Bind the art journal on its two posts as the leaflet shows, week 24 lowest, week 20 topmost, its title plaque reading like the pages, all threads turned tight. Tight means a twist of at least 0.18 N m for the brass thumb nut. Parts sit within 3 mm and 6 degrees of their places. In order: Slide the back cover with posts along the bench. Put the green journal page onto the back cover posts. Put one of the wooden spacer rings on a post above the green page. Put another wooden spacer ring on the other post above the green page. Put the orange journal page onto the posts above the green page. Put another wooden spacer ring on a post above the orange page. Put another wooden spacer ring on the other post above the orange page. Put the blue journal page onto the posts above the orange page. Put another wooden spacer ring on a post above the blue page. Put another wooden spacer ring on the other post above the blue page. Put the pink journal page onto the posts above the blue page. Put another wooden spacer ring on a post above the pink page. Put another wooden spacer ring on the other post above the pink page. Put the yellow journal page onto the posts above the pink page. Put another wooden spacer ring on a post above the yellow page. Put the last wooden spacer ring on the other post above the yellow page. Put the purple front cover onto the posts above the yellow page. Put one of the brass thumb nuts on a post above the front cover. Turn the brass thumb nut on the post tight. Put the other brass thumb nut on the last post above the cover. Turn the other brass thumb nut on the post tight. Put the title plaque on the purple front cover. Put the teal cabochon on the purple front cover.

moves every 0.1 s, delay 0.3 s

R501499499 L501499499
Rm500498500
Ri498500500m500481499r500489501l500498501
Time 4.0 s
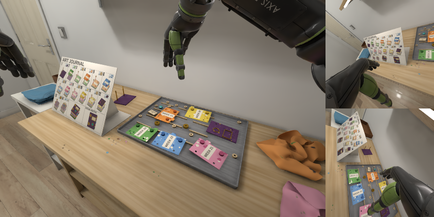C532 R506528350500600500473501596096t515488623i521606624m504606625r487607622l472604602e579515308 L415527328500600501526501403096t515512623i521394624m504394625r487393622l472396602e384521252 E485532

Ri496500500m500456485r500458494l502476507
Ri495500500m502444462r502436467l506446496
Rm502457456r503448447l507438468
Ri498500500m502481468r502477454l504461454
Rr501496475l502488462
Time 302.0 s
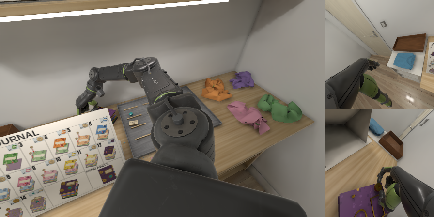C545 R404637377500600500412500452007t508532608i525563609m506545569r490542561l479540556e487564360 L371523207499600500597501474096t515512623i521394624m504394625r487393622l472396602e421516141 E425545

Rt506506496
Rt502498499i497500499
Rt501497499i499503499
Rt501497500i499504500
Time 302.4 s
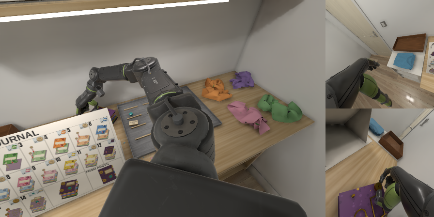C545 R404637377500600500412500452010t516530607i519565608m506545569r490542561l479540556e487564359 L371523207500600500597500474096t515512623i521394624m504394625r487393622l472396602e422516141 E425545

Rt498498500i503504501
Rt492500500i507501500
Rt488502500i511497500
Rt488503500i511495500
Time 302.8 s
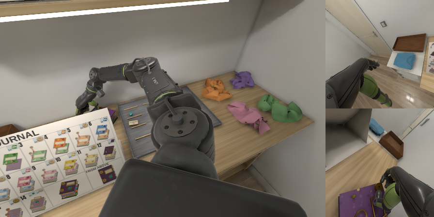C545 R404637377500600500412500452015t517527607i518568608m506545569r490542561l479540556e487564360 L371523207499600500597501474096t515512623i521394624m504394625r487393622l472396602e422516141 E425545

Rt493504500i506494500
Rt500506499i500493499
Rt505509498i496492497
Rt506509498i495492497
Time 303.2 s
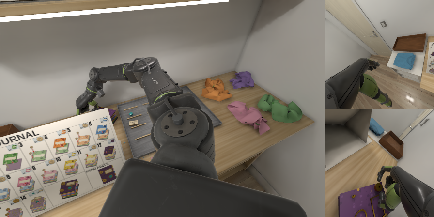C545 R404637377500600500412500452010t503530607i531564608m506545569r490542561l479540556e487564360 L371523207499600500597501474096t515512623i521394624m504394625r487393622l472396602e422516141 E425545

Rt506505499i496495498
Ri495495498
Rt507504498
Rt508504497i495495496
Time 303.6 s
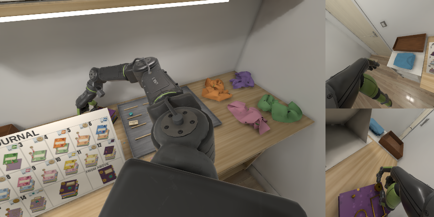C545 R404637377500600500412500452004t505534607i529561608m506545569r490542561l479540556e487564360 L371523207499600500597501474096t515512623i521394624m504394625r487393622l472396602e421516141 E425545

Rt508504497i494495496
Rt509504497i494495496
Rt508504496i494493496
Rt507505496
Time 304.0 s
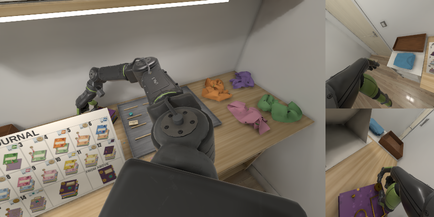C545 R404637377500600500412500452007t509532607i525564609m506545569r490542561l479540556e487564360 L371523207499600500597501474096t515512623i521394624m504394625r487393622l472396602e421516141 E425545

Rt506506496
Rt502498499i499501499
Rt501497499i500504500
Rt499497499i501505500
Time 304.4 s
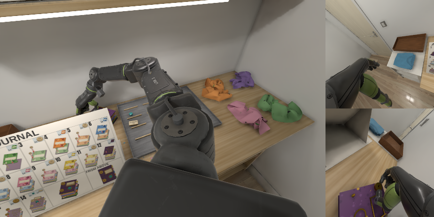C545 R404637377500600500412500452010t517530607i518565608m506545569r490542561l479540556e487564360 L371523207500600500597500474096t515512623i521394624m504394625r487393622l472396602e421516141 E425545

Rt494498500i505503500
Rt489501500i510498500
Rt487503500i512495500
Rt491504500i508494500
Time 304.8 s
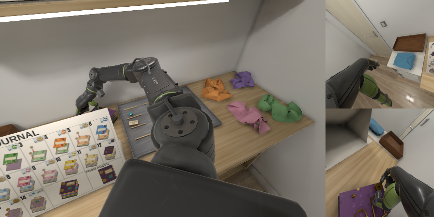C545 R404637377500600500412500452015t516527606i519569608m506545569r490542561l479540556e487564360 L371523207499600500597501474096t515512623i521394624m504394625r487393622l472396602e422516141 E425545

Rt497505500i502494499
Rt503508499i497492498
Rt506509498i495492497
Rt506506499
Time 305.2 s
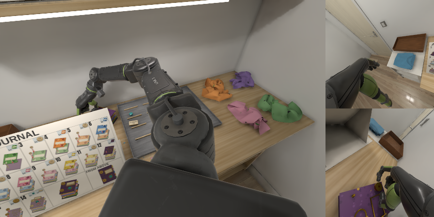C545 R404637377500600500412500452008t503531606i531563608m506545569r490542561l479540556e487564360 L371523207499600500597501474096t515512623i521394624m504394625r487393622l472396602e422516141 E425545

R501499499i495495498
Rt507504498i495495497
Rt507504498i494495497
Rt508504497i494495496
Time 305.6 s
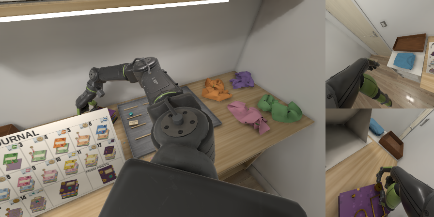C545 R404637377500600500412500452004t506534607i529561608m506545569r490542561l479540556e487564360 L371523207499600500597501474096t515512623i521394624m504394625r487393622l472396602e421516141 E425545

Rt508504497i494494496
Rt508504496i494493496
Rt507505496i496493496
Rt506505496
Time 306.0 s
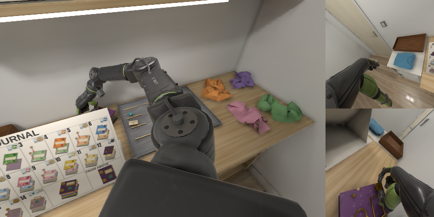C545 R404637377500600500412500452008t511532608i523565609m506545569r490542561l479540556e487564360 L371523207499600500597501474096t515512623i521394624m504394625r487393622l472396602e421516141 E425545

Rt502498499i499500499
Rt501497499i500503500
Rt500497499i500504500
Rt497498500i504504500
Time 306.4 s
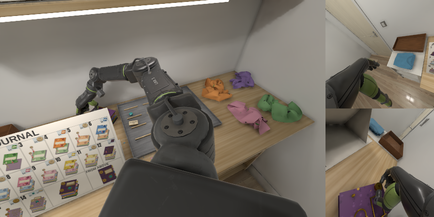C545 R404637377500600500412500452010t517530607i518565608m506545569r490542561l479540556e487565359 L371523207500600500597500474096t515512623i521394624m504394625r487393622l472396602e422516141 E425545

Rt491500500i508500500
Rt488502500i512497500
Rt488503500i510495500
Rt494505500i504494500
